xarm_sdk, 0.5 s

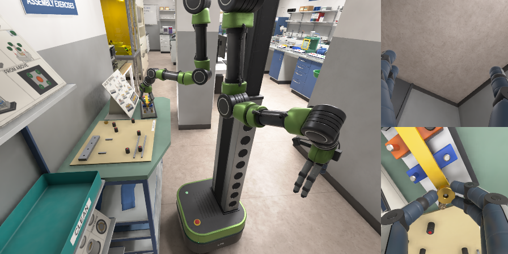R 374 -442 99, 0 0 -100, -90 45 0, 16, tips 0 -17 145, 12 16 147, -12 16 146. L -59 576 210, -4 6 -100, -95 -33 2, 126, tips 0 75 145, 12 -74 147, -12 -74 147. Base. Camera 447 871 649, -26 -82 -51, -96 29 2
right.set_servo_cartesian([374.3, -441.7, 98.8, -179.9, 0.2, -116.5])
right.set_gripper_position(108)
right.move_thumb(0.0, -17.1, 145.1)
right.move_index(11.5, 16.3, 146.7)
right.move_middle(-11.5, 15.7, 146.1)
left.set_servo_cartesian([-59.1, 576.2, 209.5, 178.7, 4.0, -71.1])
left.set_gripper_position(850)
left.move_thumb(0.0, 75.2, 145.4)
left.move_index(11.5, -74.1, 146.5)
left.move_middle(-11.5, -74.1, 146.5)
base.move(0.0, 0.0, 0.0)

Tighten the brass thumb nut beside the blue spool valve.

right.set_servo_cartesian([373.0, -440.1, 99.6, -180.2, -0.1, -75.5])
right.set_gripper_position(159)
right.move_thumb(0.0, -20.3, 145.2)
right.move_index(11.5, 20.4, 146.9)
right.move_middle(-11.5, 18.7, 146.1)
left.set_servo_cartesian([-59.4, 576.1, 209.4, 178.8, 4.0, -71.1])
base.move(0.0, -0.1, 0.0)
